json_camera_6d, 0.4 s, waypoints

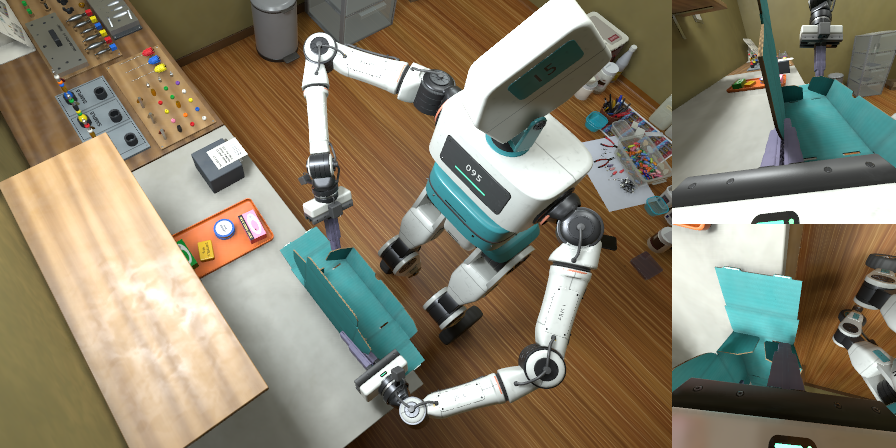R 0 65 1392, 15 82 55, 81 -42 41, 0. L 27 288 1275, -59 -55 59, 80 -52 31, 3. Base. Camera 2120, 4 -46 -89
{"right": {"position": [0.000, 0.065, 1.392], "rotation": [-0.568, -0.384, 0.728, 0.810, -0.417, 0.412], "gripper": 0.000}, "left": {"position": [0.027, 0.288, 1.275], "rotation": [-0.139, -0.653, -0.744, 0.798, -0.519, 0.306], "gripper": 0.003}, "base": [0.000, 0.000, 0.000]}

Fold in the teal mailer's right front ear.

{"right": {"position": [0.026, 0.102, 1.372], "rotation": [-0.564, -0.385, 0.730, 0.811, -0.421, 0.405], "gripper": 0.000}, "left": {"position": [0.028, 0.289, 1.278], "rotation": [-0.138, -0.660, -0.738, 0.804, -0.510, 0.305], "gripper": 0.000}, "base": [0.000, 0.000, 0.000]}
